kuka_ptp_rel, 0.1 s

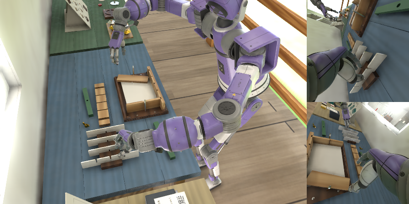R joints 98 76 -73 102 103 -59 -24, 486 -293 155, -3 4 -100, 69 73 0, 76, tips 15 2 125, 23 93 126, 6 91 125, -10 40 65. L joints 99 45 -89 61 131 -49 -116, 645 219 57, 54 -9 -83, 16 99 0, 22, tips 15 -28 124, 24 -66 125, 6 -65 126, -9 -41 66. Torso joints 456. Base. Camera 749 875 946, -26 -68 -69, -93 37 0

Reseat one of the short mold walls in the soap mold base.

R: PTP_REL {A1 -1.76, A2 -0.08, A3 -0.26, A4 0.17, A5 1.05, A6 0.53, A7 -5.09}
R: GRIP(67.9)
L: PTP_REL {A1 0.01, A2 0.02, A3 -0.01, A4 0.05, A5 -0.01, A6 0.02, A7 0.02}
L: GRIP(21.5)
